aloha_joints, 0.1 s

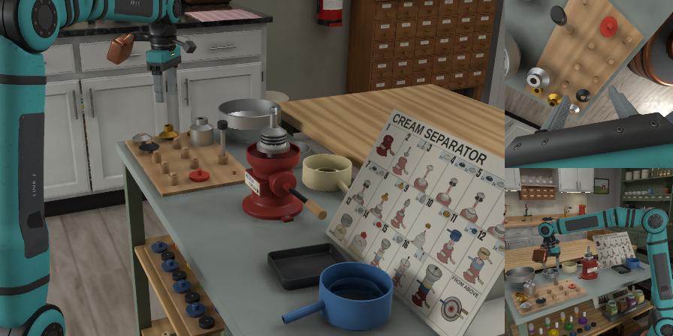R joints -57 7 94 0 80 -91, 425 558 200, 0 -1 -100, -53 -85 1, 70. Base. Camera 255 -1056 646, 22 90 -38, 97 -24 0
[-0.996, 0.124, 1.635, -0.008, 1.388, -1.584, 0.63, 0.000, 0.000, 0.000]

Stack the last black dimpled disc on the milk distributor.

[-1.062, 0.173, 1.647, -0.001, 1.323, -1.520, 0.63, 0.000, 0.000, 0.000]
